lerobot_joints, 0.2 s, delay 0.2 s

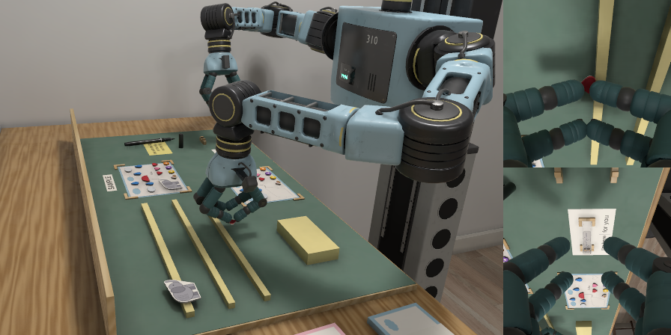R joints 104 92 -99 133 -75 84 40, 337 -277 132, -1 26 -97, -100 0 0, 28, tips 19 -22 131, 19 22 131, -19 22 131, -19 -22 131. L joints 72 44 -79 102 -101 88 57, 469 152 38, 0 -7 -100, 100 1 0, 3, tips 19 9 110, 19 -10 110, -19 -7 108, -19 7 108. Torso joints 634. Base. Camera 737 875 451, -36 -85 -37, -93 37 5
{"right_j1.pos": 104.5, "right_j2.pos": 92.2, "right_j3.pos": -99.4, "right_j4.pos": 133.0, "right_j5.pos": -75.5, "right_j6.pos": 84.4, "right_j7.pos": 40.5, "right_grip.pos": 25, "right_thumb_x.pos": 18.8, "right_thumb_y.pos": -22.3, "right_thumb_z.pos": 131.3, "right_index_x.pos": 18.6, "right_index_y.pos": 22.0, "right_index_z.pos": 131.0, "right_middle_x.pos": -18.6, "right_middle_y.pos": 21.7, "right_middle_z.pos": 131.3, "right_ring_x.pos": -18.6, "right_ring_y.pos": -21.7, "right_ring_z.pos": 131.3, "left_j1.pos": 71.9, "left_j2.pos": 44.2, "left_j3.pos": -79.2, "left_j4.pos": 102.4, "left_j5.pos": -101.0, "left_j6.pos": 87.5, "left_j7.pos": 57.5, "left_grip.pos": 3, "left_thumb_x.pos": 18.6, "left_thumb_y.pos": 9.4, "left_thumb_z.pos": 109.6, "left_index_x.pos": 18.6, "left_index_y.pos": -10.1, "left_index_z.pos": 110.4, "left_middle_x.pos": -18.6, "left_middle_y.pos": -7.0, "left_middle_z.pos": 108.2, "left_ring_x.pos": -18.6, "left_ring_y.pos": 6.7, "left_ring_z.pos": 108.2, "t1.pos": 634.2, "forward.pos": 0.0, "left.pos": 0.0, "turn_left.pos": 0.0}

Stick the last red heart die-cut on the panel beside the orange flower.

{"right_j1.pos": 104.3, "right_j2.pos": 92.3, "right_j3.pos": -99.5, "right_j4.pos": 133.0, "right_j5.pos": -75.7, "right_j6.pos": 84.2, "right_j7.pos": 40.4, "right_grip.pos": 25, "right_thumb_x.pos": 18.8, "right_thumb_y.pos": -22.7, "right_thumb_z.pos": 131.5, "right_index_x.pos": 18.6, "right_index_y.pos": 21.7, "right_index_z.pos": 130.9, "right_middle_x.pos": -18.6, "right_middle_y.pos": 21.6, "right_middle_z.pos": 131.4, "right_ring_x.pos": -18.6, "right_ring_y.pos": -21.6, "right_ring_z.pos": 131.3, "left_j1.pos": 72.3, "left_j2.pos": 29.8, "left_j3.pos": -81.4, "left_j4.pos": 108.8, "left_j5.pos": -104.0, "left_j6.pos": 90.7, "left_j7.pos": 78.4, "left_grip.pos": 0, "left_thumb_x.pos": 18.6, "left_thumb_y.pos": 6.6, "left_thumb_z.pos": 107.8, "left_index_x.pos": 18.6, "left_index_y.pos": -5.8, "left_index_z.pos": 107.6, "left_middle_x.pos": -18.6, "left_middle_y.pos": -6.1, "left_middle_z.pos": 107.3, "left_ring_x.pos": -18.6, "left_ring_y.pos": 5.8, "left_ring_z.pos": 107.4, "t1.pos": 635.6, "forward.pos": 0.0, "left.pos": 0.1, "turn_left.pos": 0.0}
